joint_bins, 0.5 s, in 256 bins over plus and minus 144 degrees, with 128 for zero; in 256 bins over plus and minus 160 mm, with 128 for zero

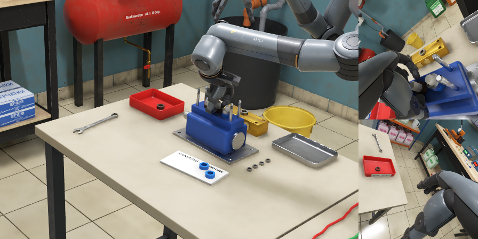R joints 9 10 -18 135 -2 -106 22, 480 -174 263, 0 0 -100, 100 0 0, 96, tips 17 -13 122, 29 106 123, 6 107 125, -18 107 121. L joints 35 53 -38 89 100 -81 -92, 535 215 104, 12 -7 -99, 45 89 -1, 19, tips 18 -22 107, 26 -71 109, 6 -44 74, -13 -40 67. Torso joints 739. Base. Camera 634 1745 787, 0 -90 -43, -100 -3 5

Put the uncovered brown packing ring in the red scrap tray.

128 128 128 128 128 128 128 255 128 128 128 128 128 128 128 128 128 128 128 128 128 128 128 128 128 128 128 29 127 125 128 128 135 128 128 128 128 128 128 128 128 128 128 128
